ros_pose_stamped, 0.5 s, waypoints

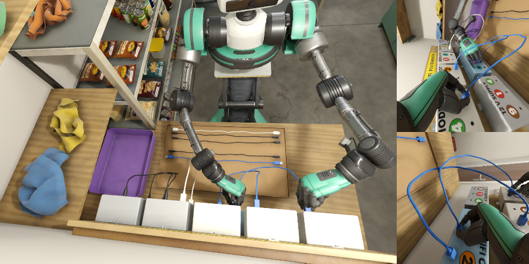R 695 -28 211, 71 3 -70, -4 100 1, 1, tips 17 35 124, 16 58 125, 6 45 63, -10 43 56, -22 42 51. L 699 175 371, 67 -6 -74, 5 100 -3, 1, tips 17 -36 124, 16 -59 125, 7 -45 62, -10 -43 56, -22 -42 51. Base. Camera 771 -41 1034, -40 -16 -90, -9 99 -14
right_pose: {position: {x: 0.6949, y: -0.0282, z: 0.2115}, orientation: {x: -0.015, y: 0.923, z: 0.012, w: 0.384}}
right_gripper: {position: 0.0014}
right_thumb: {thumb_x: 0.0170, thumb_y: 0.0351, thumb_z: 0.1240}
right_index: {index_x: 0.0163, index_y: 0.0580, index_z: 0.1253}
right_middle: {middle_x: 0.0060, middle_y: 0.0449, middle_z: 0.0626}
right_ring: {ring_x: -0.0103, ring_y: 0.0431, ring_z: 0.0561}
right_little: {little_x: -0.0220, little_y: 0.0417, little_z: 0.0512}
left_pose: {position: {x: 0.6995, y: 0.1747, z: 0.3712}, orientation: {x: 0.017, y: 0.932, z: -0.025, w: 0.362}}
left_gripper: {position: 0.0012}
left_thumb: {thumb_x: 0.0174, thumb_y: -0.0358, thumb_z: 0.1237}
left_index: {index_x: 0.0164, index_y: -0.0589, index_z: 0.1248}
left_middle: {middle_x: 0.0066, middle_y: -0.0452, middle_z: 0.0625}
left_ring: {ring_x: -0.0098, ring_y: -0.0435, ring_z: 0.0562}
left_little: {little_x: -0.0219, little_y: -0.0422, little_z: 0.0507}
base: {forward: 0.0000, left: 0.0000, turn_left: 0.000}

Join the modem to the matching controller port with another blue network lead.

right_pose: {position: {x: 0.6935, y: -0.0288, z: 0.2118}, orientation: {x: -0.013, y: 0.923, z: 0.010, w: 0.385}}
right_gripper: {position: 0.0054}
right_thumb: {thumb_x: 0.0172, thumb_y: 0.0319, thumb_z: 0.1242}
right_index: {index_x: 0.0160, index_y: 0.0612, index_z: 0.1258}
right_middle: {middle_x: 0.0068, middle_y: 0.0449, middle_z: 0.0630}
right_ring: {ring_x: -0.0105, ring_y: 0.0430, ring_z: 0.0558}
right_little: {little_x: -0.0213, little_y: 0.0410, little_z: 0.0514}
left_pose: {position: {x: 0.6982, y: 0.1751, z: 0.3712}, orientation: {x: 0.015, y: 0.932, z: -0.024, w: 0.362}}
left_gripper: {position: 0.0056}
left_thumb: {thumb_x: 0.0173, thumb_y: -0.0322, thumb_z: 0.1240}
left_index: {index_x: 0.0163, index_y: -0.0621, index_z: 0.1252}
left_middle: {middle_x: 0.0065, middle_y: -0.0452, middle_z: 0.0624}
left_ring: {ring_x: -0.0099, ring_y: -0.0436, ring_z: 0.0561}
left_little: {little_x: -0.0215, little_y: -0.0423, little_z: 0.0505}
base: {forward: 0.0008, left: 0.0000, turn_left: 0.000}
